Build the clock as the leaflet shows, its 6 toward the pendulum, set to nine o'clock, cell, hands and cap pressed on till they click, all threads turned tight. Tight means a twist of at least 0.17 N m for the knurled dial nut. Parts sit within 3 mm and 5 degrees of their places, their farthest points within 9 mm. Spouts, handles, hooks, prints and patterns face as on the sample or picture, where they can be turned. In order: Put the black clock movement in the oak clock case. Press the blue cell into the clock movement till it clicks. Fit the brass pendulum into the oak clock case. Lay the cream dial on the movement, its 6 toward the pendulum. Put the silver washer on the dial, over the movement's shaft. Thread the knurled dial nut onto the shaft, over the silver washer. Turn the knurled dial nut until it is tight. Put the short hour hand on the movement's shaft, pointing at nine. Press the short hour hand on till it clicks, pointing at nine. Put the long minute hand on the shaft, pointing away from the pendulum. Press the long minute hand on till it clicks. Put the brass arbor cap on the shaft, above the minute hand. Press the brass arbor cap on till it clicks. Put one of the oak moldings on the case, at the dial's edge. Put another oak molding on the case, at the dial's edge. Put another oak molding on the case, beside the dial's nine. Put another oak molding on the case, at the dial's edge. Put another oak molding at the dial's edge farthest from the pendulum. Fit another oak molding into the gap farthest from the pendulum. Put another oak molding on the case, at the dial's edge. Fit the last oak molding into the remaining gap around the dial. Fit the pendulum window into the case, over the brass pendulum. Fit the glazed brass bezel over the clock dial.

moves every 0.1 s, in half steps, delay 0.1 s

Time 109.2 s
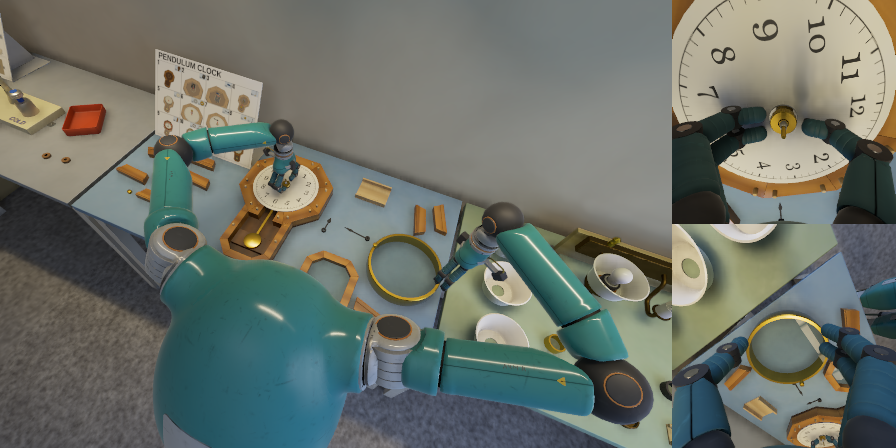C555 R589676336500600500418500442080t500451645i512548646m488548646e611624265 L471715437500600500540500592034t500526630i512475630m488475631e404654406

L498500502500390498500
L498500500500390498500
L498500500500390500500
L500500498500388500500
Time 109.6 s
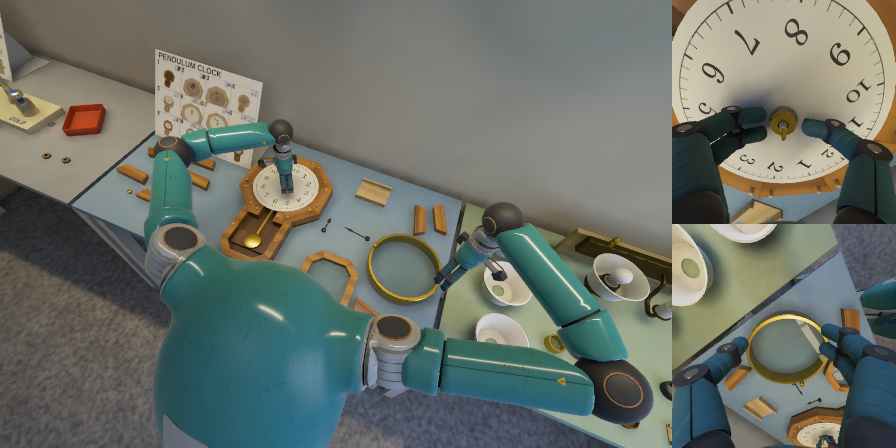C555 R589677336500600500418500442080t500451645i512548646m488548646e611624265 L471715437500600500469500595034t500526630i512475630m488475631e403655406

L500500500500390498500e498496500
L498500500500390498500
L498500498500394498500t500495500i500504501m500505500
L500500498500410500500
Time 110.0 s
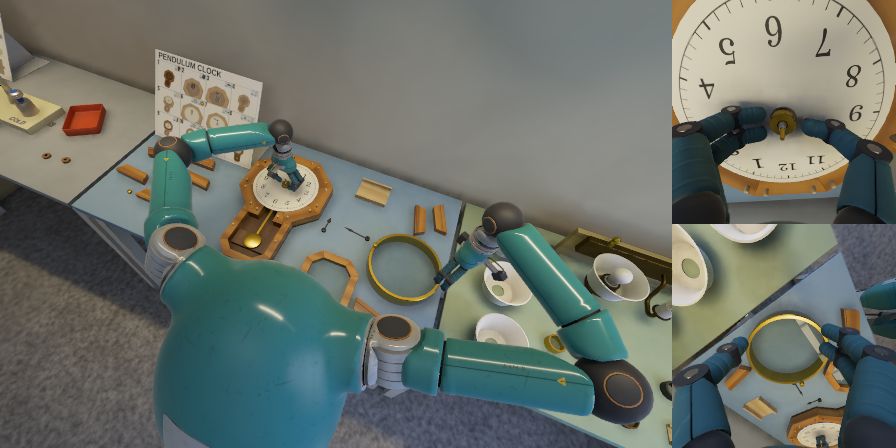C555 R589676336500600500418500442080t500451645i512548646m488548646e611624265 L471715437500600500405500532034t500526630i512475630m488475631e403655406

L500500500500432500500t500495500i500505500m500505500
L500500500500462500500t500497500i500505500m500505500
Lt500498500i500505500m500505500
Lt500498500i500505500m500501500
